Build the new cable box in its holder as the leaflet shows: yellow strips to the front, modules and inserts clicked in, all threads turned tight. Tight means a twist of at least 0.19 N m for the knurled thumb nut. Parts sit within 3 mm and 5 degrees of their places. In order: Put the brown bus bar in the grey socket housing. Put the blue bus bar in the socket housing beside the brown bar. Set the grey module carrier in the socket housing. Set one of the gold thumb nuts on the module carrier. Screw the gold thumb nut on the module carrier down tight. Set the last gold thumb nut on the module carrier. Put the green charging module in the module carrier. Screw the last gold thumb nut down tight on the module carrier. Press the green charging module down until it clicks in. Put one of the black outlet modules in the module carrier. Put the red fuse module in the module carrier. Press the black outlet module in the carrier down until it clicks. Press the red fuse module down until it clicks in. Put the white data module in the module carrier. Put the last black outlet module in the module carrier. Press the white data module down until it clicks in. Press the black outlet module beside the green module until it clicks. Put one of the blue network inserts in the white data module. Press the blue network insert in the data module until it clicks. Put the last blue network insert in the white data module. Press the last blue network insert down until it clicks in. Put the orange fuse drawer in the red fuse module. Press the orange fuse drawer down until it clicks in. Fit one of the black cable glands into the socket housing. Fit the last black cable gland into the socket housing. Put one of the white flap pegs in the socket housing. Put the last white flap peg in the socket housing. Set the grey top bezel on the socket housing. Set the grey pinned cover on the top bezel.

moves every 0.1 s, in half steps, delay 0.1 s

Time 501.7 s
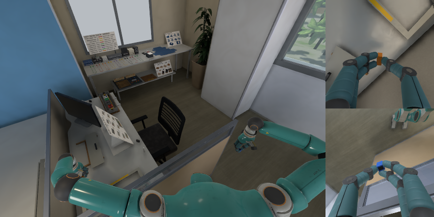C541 R618693373500600499401500489004t500488645i512514646m488504646e673634324 L361733349499600500460500408007t500511645i512488646m488487646e406639300

R483514513500502500500t500508496i500487494m500500499 L516484505498538499500
R495504504 L516484505500538500500
L518482506501538498500
Rt500508497 L518484506500536500500
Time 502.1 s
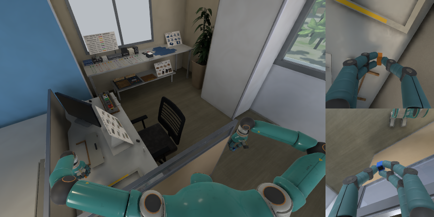C541 R613697377500600499400500491004t500488645i512513646m488505646e671637331 L365729350500600500435500424007t500511645i512488646m488487646e406637297

L516484505500536500500
L516484505498538499500
L516484505498538499500
L518482506500538500500
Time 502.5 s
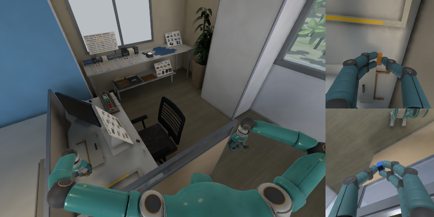C541 R613696377500600499400500491004t500488645i512513646m488505645e671637331 L368725351500600500416500446007t500511645i512488646m488487646e406636294

L518482506500538500500
L516484505500536500500
L516484505500536500500
L518484506500538500500
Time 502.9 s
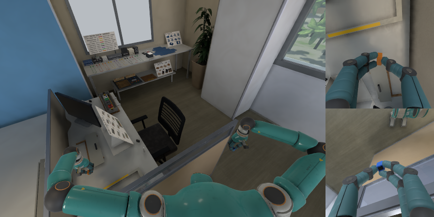C541 R613696377500600499400500491004t500488645i512513646m488505645e671637331 L372722352500600500404500473007t500511645i512488646m488487646e406635291

L516484507500538500500
L516484505500538500500
L516482505498536499500
L516484505498536499500
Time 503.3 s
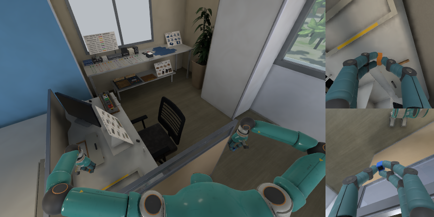C541 R613696377500600499400500491004t500488645i512513646m488505645e671637331 L376718353500600501400500502007t500511645i512488646m488487646e406634289

L518484506500538500500
L518484506500538500500
L516482505500536500500
L516484505500536500500
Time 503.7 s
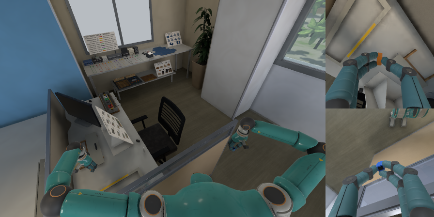C541 R613696377500600499400500491004t500488645i512513646m488505645e671637331 L380714354500600500405500531007t500511645i512488646m488487646e406633288

L518484506500538500500
L518482506500538500500
L516484505500536500500
L515484506500538500500
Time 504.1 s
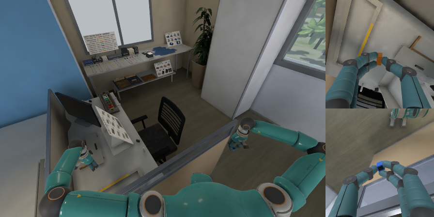C541 R613696377500600499400500491004t500488645i512513646m488505645e671637331 L383710355500600500417500556007t500511645i512488646m488487646e407633287

L518484506498538499500
L518482506498538499500
L518482506500538500500
L516484505500536500500
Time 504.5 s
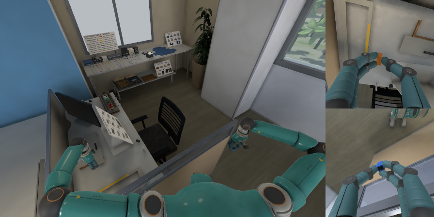C541 R613696377500600499400500491004t500488645i512513646m488505645e671637331 L387706357501600500438500578007t500511645i512488646m488487646e407632286

L516484505500536500500
L516484505500538500500
L518484506500538500500
L518482506500538500500
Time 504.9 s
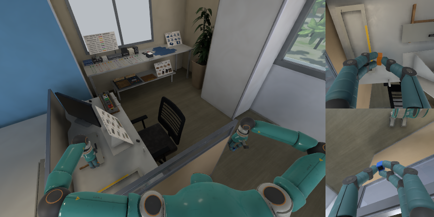C541 R613696377500600499400500491004t500488645i512513646m488505645e671637331 L391703358501600500463500593007t500511645i512488646m488487646e407632285

L516482505500538500500
L516484505500538500500
L516484505498536499500
L518484506500536500500
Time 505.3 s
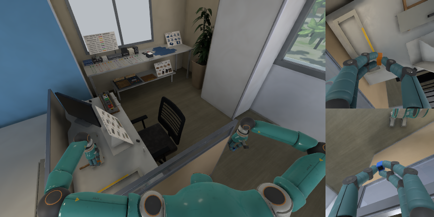C541 R613696377500600499400500491004t500488645i512513646m488505645e671637331 L394699359500600500491500600007t500511645i512488646m488487646e407631285

L516484507500538500500
L516484505500538500500
L518482506500538500500
L518482506500536500500
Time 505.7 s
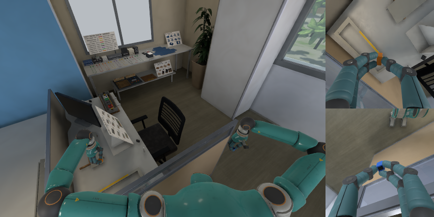C541 R613696377500600499400500491004t500488645i512513646m488505645e671637331 L398695360501600500520500598007t500511645i512488646m488487646e407631286

L516484505500536500500
L516484505500538500500
L518484506500538500500
L518484506500536500500
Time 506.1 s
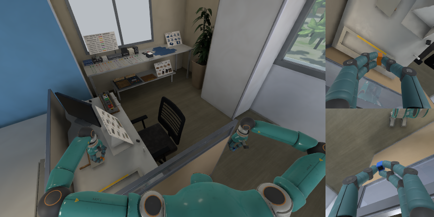C541 R613696377500600499400500491004t500488645i512513646m488505645e671637331 L402692361500600500548499588007t500511645i512488646m488487646e407631286

L518482506500536500500
L518484506498538499500
Rt500509496 L516484505498538499500
L515484506500538500500
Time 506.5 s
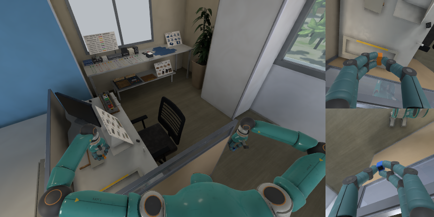C541 R613696377500600499400500491004t500488645i512513646m488505645e671636331 L406688362501600500571500571007t500511645i512488646m488487646e407630287

L516484505500538500500
L518482506500538500500
L518482506500536500500
L516484505500536500500
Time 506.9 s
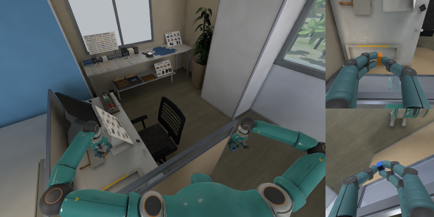C541 R613696377500600499400500491004t500488645i512513646m488505645e671637331 L409684363501600500588499547007t500511645i512488646m488487646e407630289

L516484505500538500500
L518484506500538500500
L518484506500538500500
L518482506500538500500
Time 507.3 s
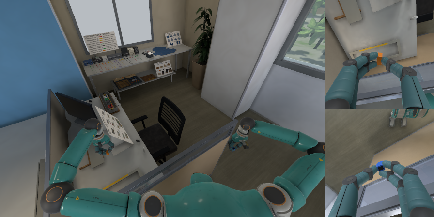C541 R613696377500600499400500491004t500488645i512513646m488505645e671637331 L413680364501600500598499520007t500511645i512488646m488487646e408630290

L518482506500538500500
L516484505500538500500
L516484505500536500500
L518484506500536500500
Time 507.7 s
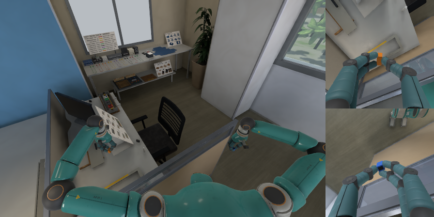C541 R613696377500600499400500491004t500488645i512513646m488505645e671637331 L417677365501600500600499490007t500511645i512488646m488487646e408629292

L514486504500530500500e505492508
L508490502500520500500e505490503
L503494502500510500500
hold
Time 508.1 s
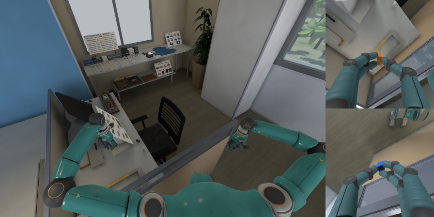C541 R613696377500600499400500491004t500488645i512513646m488505645e671636330 L420673366501600500595499468007t500511645i512488646m488487646e408628293

hold
L500500500
B502497495
B504491485
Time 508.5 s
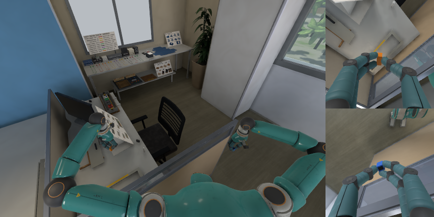C541 R613696377500600499400500491004t500488645i512513646m488505645e671636331 L420673367501600500594499467007t500511645i512488646m488487646e408628294

B507485474
B510479465
B512474457
B514470450
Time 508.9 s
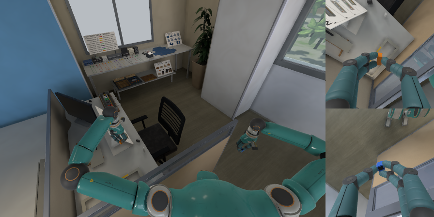C541 R629696374500600499400500500004t500488645i512513646m488505645e680636324 L435674381501600500591499459007t500511645i512488646m488487646e416628306

B515468444
L503498499502500501500 B516466441
B516464439
B516465440
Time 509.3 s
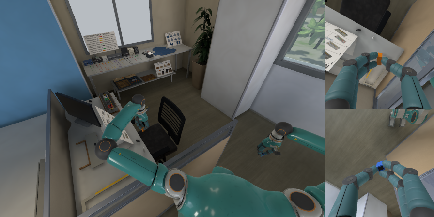C541 R659696365500600499402500518004t500488645i512513646m488505645e700636308 L469673405500600500583500444007t500511645i512488646m488487646e436628334

L501500498 B515467443
B514469447
B513472452
B511476459
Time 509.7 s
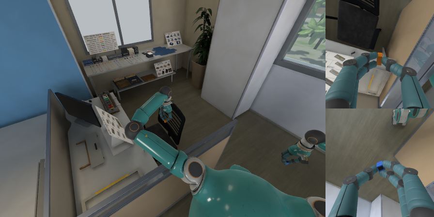C541 R686697351500600499406500534004t500488645i512513646m488505645e717636286 L507673423500600500572500430007t500511645i512488646m488487646e462628359

B509482468
Lt500486494i500513494 B506488478
B503493488
B502497497
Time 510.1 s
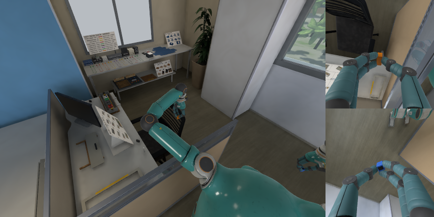C541 R699697342500600499409500543004t500488645i512513646m488505645e725636273 L527673430500600500565500424007t500511645i512488646m488487646e479628372

L497500501 B505498501
B511494501
B517490501
B522487501
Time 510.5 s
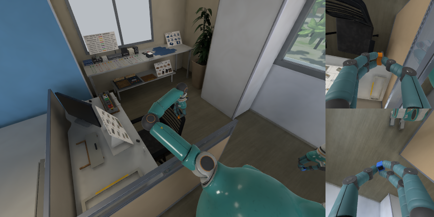C541 R702696343500600499409501542004t500488645i512513646m488505645e728636274 L529674431501600500565500424007t500511645i512488646m488487646e482628374

B527483501
R500500500 B532480501
B537478502
B542476502
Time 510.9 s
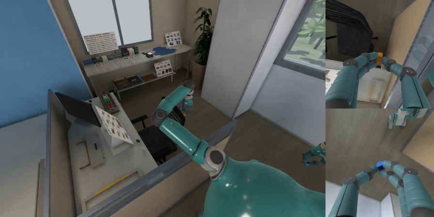C541 R714696351500600499409500542004t500488645i512513646m488505645e740636281 L542673439501600500566500424007t500511645i512488646m488487646e494628380

B546473502
B549471502
B552469503
B554467503
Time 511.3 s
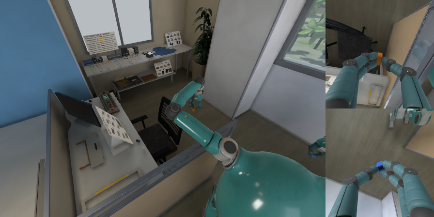C541 R735696365500600499409500541004t500488645i512513646m488505645e759636295 L561673452501600500566500425007t500511645i512488646m488487646e513628392

B556466503
B559465503
B560465503
B562464503
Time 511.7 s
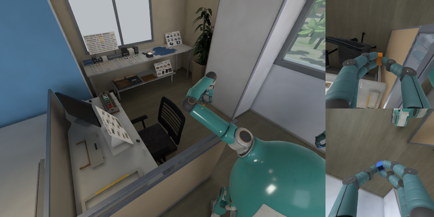C541 R760697382500600499409500541004t500488645i512513646m488505645e784636311 L585673467500600500567500426007t500511645i512488646m488487646e537628406

B562463503
B561463503
B561464503
B559465503
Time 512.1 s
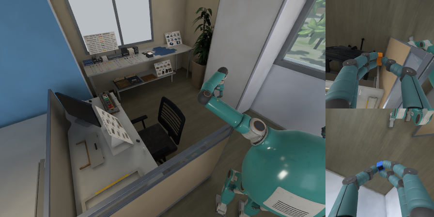C541 R786697401500600499408500540004t500488645i512513646m488505645e811636330 L611673484500600500567500426007t500511645i512488646m488487646e563628423

B557466502
B555467502
B552469503
B549471503
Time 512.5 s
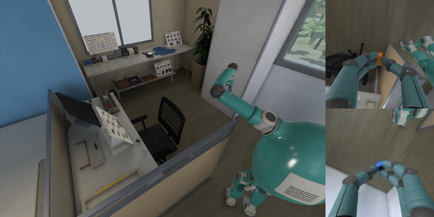C541 R810697418500600499408500539004t500488645i512513646m488505645e836636347 L635674499500600500568500427007t500511645i512488646m488487646e587628438

B545473502
B541476502
B537478502
B532481501
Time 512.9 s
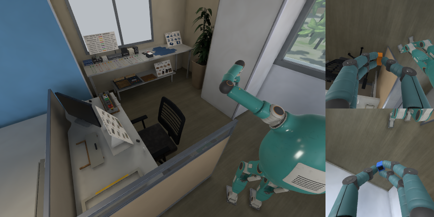C541 R829697431500600499408500538004t500488645i512513646m488505645e856636362 L652673512500600500569500427007t500511645i512488646m488487646e606628451

B527484501
B522487501
B517490501
B511493501
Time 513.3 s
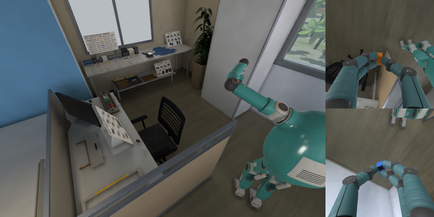C541 R839697439500600499408500538004t500488645i512513646m488505645e868636370 L663673519500600500569500427007t500511645i512488646m488487646e618628458

B505496500
B503500501
B505503504
B509504508
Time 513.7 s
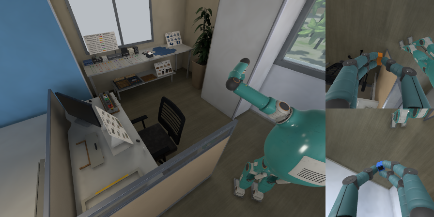C541 R841696441500600499407500538004t500488645i512513646m488505645e871636373 L664673520500600500569500428007t500511645i512488646m488487646e621628460

B514506511
B519508515
B524510519
B528512522
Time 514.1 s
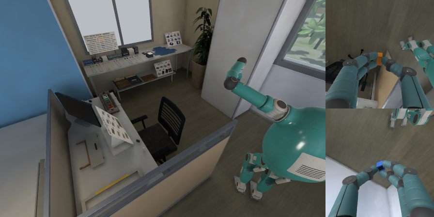C541 R839697453500600499406500534004t500488645i512513646m488505645e871636384 L659673525500600500572500430007t500511645i512488646m488487646e618628463

Rt500510496 B532515525
B536517529
B539518532
B543520535
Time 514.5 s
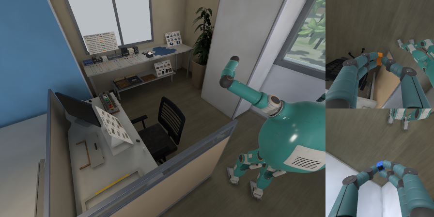C541 R833697477500600499403500526004t500488645i512514646m488505645e871636410 L648673534500600500577500437007t500511645i512488646m488487646e613628469

B546522537
B549524540
B552526543
B555527545
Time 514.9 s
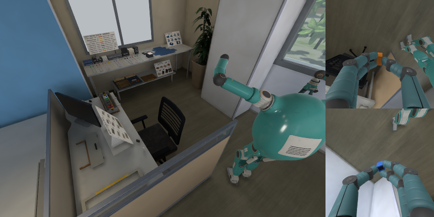C541 R820697512500600499401500514004t500488645i512514646m488505645e867636448 L630673546500600501584500446007t500511645i512488646m488487646e603628477

B557527546
B559529548
B561530550
B563531552
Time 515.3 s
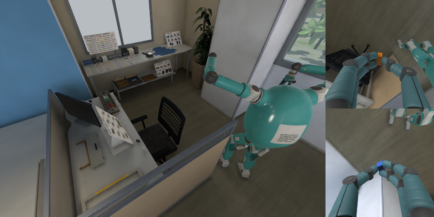C541 R800697551500600499400500500004t500488645i512514646m488505645e855636494 L606673558500600501591500459007t500511645i512488646m488487646e590628485

B564532553
B565532553
B565532553
B565532553
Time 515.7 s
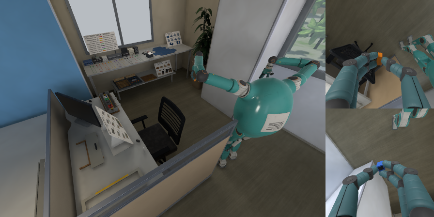C541 R770697592500600499401500484004t500488645i512514646m488505645e834636544 L578673566500600501597500475007t500511645i512488646m488487646e574628492

B566533554
B565532553
B565532553
B563531552
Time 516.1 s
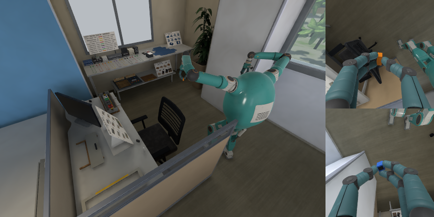C541 R733697627501600499405500468004t500488645i512514646m488505645e804636590 L548674570500600501600500491007t500511645i512488646m488487646e557628496

B562531551
B560530549
B558528548
R501500498502500501500 B557527547
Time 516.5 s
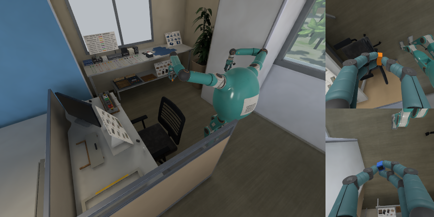C541 R694697654501600499412500453004t500488645i512514646m488505645e770636629 L520674569500600501600500506007t500511645i512488646m488487646e540628497

B554526544
B551525541
R499498497 B548523539
B544521536
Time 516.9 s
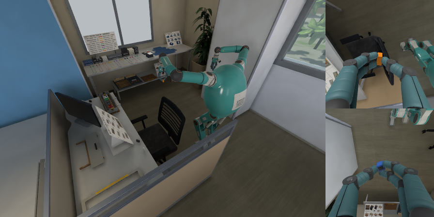C541 R657697672500600500419500442004t500488645i512514646m488505645e735636659 L496674565500600500598500520007t500511645i512488646m488487646e525628496

B541519533
B537517530
B534516528
B530514524
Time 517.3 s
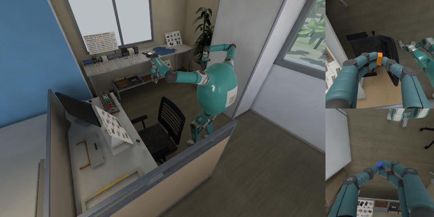C541 R628697683500600500425500434004t500488645i512514646m488505645e705636678 L479674560500600501595500530007t500511645i512488646m488487646e514628494

B525512521
B521509517
B517507513
B512505509
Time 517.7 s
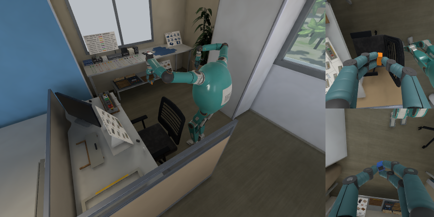C541 R610696687500600500429500429004t500488645i512514646m488505645e686636688 L468674556500600501594500535007t500511645i512488646m488487646e507628492

B507504506
B503502503
B503499503
B507497507
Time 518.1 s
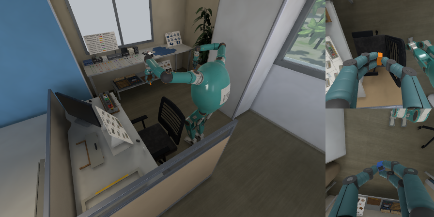C541 R605696688500600500430500428004t500488645i512514646m488505645e680636691 L466674554500600501593500537007t500511645i512488646m488487646e505628491

B513496512
B519495518
B524494523
B529493527
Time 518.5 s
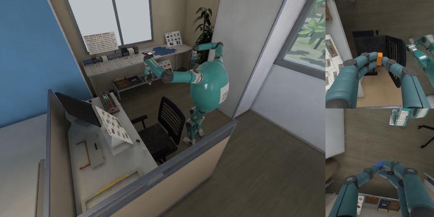C541 R597696694500600500433500425004t500488645i512514646m488505645e673636698 L464673554500600501591500541007t500511645i512488646m488487646e506628492

B534492531
B538490536
B543489541
B547489544
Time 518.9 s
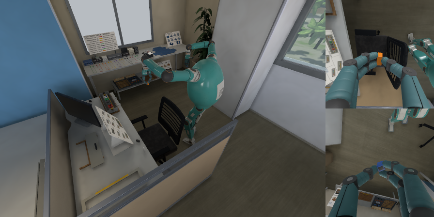C541 R577696705500600500442500419004t500488645i512514646m488505645e653636716 L458673552500600501587500550007t500511645i512488646m488487646e506628495

B550488548
B555487552
B558486554
B561486557
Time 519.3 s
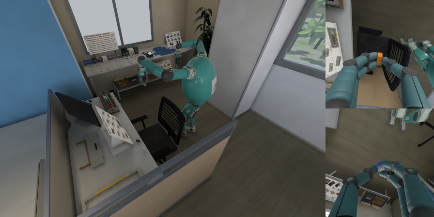C541 R544696717500600500454500411004t500488645i512514646m488505645e619636739 L450673548500600501578500563007t500511645i512488646m488487646e506628499

B564486560
B565485562
B568485564
B569485565
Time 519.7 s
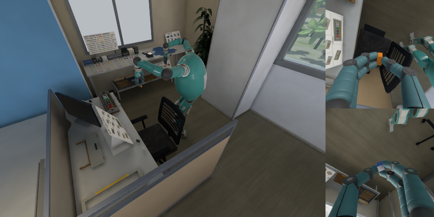C541 R502696726500600500472500404004t500488645i512514646m488505645e573636761 L441673542500600500565500576007t500511645i512488646m488487646e505628504

B570484566
B571484567
B571484567
B571484567
